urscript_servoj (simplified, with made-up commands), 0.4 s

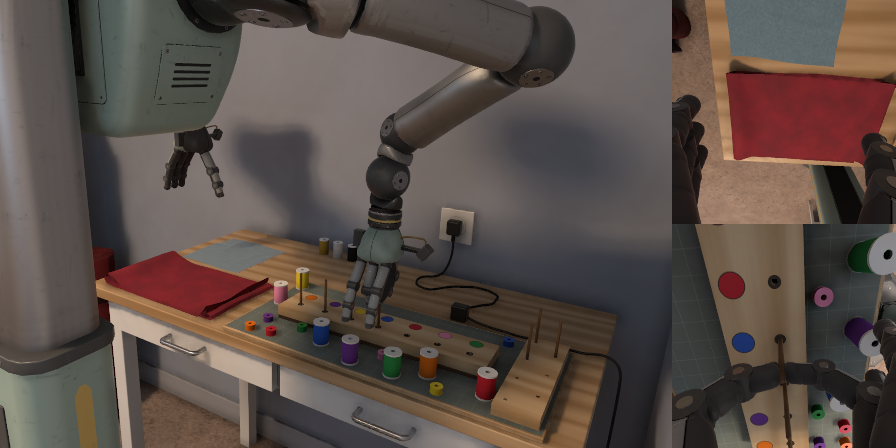R joints 78 44 -115 110 -63 -17 -28, 397 -225 85, -5 -1 -100, -100 -2 5, 0, tips 0 -11 128, 23 78 145, 0 7 130, -23 78 145. L joints 102 55 -120 108 -68 0 -128, 480 319 213, 0 0 -100, 0 -100 0, 126, tips 0 76 145, 23 -74 147, 0 -74 147, -23 -74 147. Torso joints 824. Base. Camera -423 -632 501, 82 50 -28, 53 -85 3
right: servoj([1.3616, 0.7756, -2.0023, 1.9196, -1.0940, -0.2896, -0.4892])
right: rq_move(255)
right: set_thumb([0.000, -0.011, 0.128])
right: set_index([0.023, 0.078, 0.145])
right: set_middle([0.000, 0.007, 0.130])
right: set_ring([-0.023, 0.078, 0.145])
left: servoj([1.7727, 0.9550, -2.0965, 1.8892, -1.1938, -0.0002, -2.2381])
left: rq_move(0)
left: set_thumb([0.000, 0.076, 0.145])
left: set_index([0.023, -0.074, 0.147])
left: set_middle([0.000, -0.074, 0.147])
left: set_ring([-0.023, -0.074, 0.147])
set_torso([0.824])
set_base([0.000, 0.000, 0.0000])

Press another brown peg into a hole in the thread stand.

right: servoj([1.3609, 0.7747, -2.0016, 1.9192, -1.0946, -0.2882, -0.4878])
right: rq_move(248)
right: set_thumb([0.000, -0.014, 0.128])
right: set_middle([0.000, 0.009, 0.130])
right: set_ring([-0.023, 0.078, 0.144])
left: servoj([1.7740, 0.9563, -2.0962, 1.8915, -1.1947, -0.0005, -2.2372])
set_base([0.000, 0.000, 0.0002])
